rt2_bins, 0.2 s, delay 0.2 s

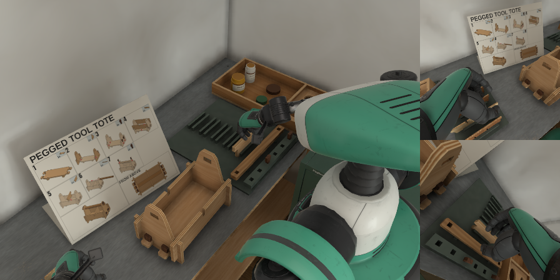R 430 -296 158, -2 -26 -97, 100 5 -3, 28, tips 15 25 125, 22 69 125, 4 68 125, -12 69 122, -28 71 110. L 439 336 194, -9 -49 -86, -98 17 0, 20, tips 15 -22 124, 15 -71 125, 6 -44 74, -10 -40 66, -21 -39 60. Base. Camera -96 566 1131, 45 -55 -70, -77 -63 0

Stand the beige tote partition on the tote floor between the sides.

0 148 107 115 115 125 126 180 128 128 128 128 128 128 128 128 128 128 128 128 128 128 128 128 128 128 128 128 128 202 128 128 128 128 128 128 128 128 128 128 128 128 128 128 128 128 128 128
